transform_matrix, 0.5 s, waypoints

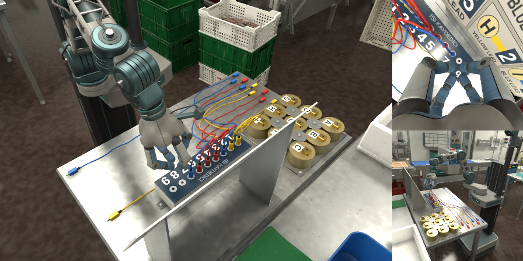R 610 -153 128, 21 13 -97, 8 -99 -12, 17, tips 0 -20 155, 20 0 156, 0 16 153, -15 0 153. Base. Camera 1009 -427 717, -53 46 -71, 66 75 -1
matrix: 0.974 0.080 0.210 0.610 0.053 -0.990 0.134 -0.153 0.218 -0.120 -0.968 0.128; gripper: 0.017; thumb: 0.000 -0.020 0.155; index: 0.020 0.000 0.156; middle: 0.000 0.016 0.153; ring: -0.015 0.000 0.153
base: 0.000 0.000 0.000

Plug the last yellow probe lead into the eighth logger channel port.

matrix: 0.858 0.497 0.126 0.584 0.510 -0.803 -0.309 -0.269 -0.052 0.330 -0.943 0.155; gripper: 0.029; thumb: 0.000 -0.025 0.158; index: 0.025 0.000 0.158; middle: 0.000 0.024 0.157; ring: -0.025 0.000 0.157
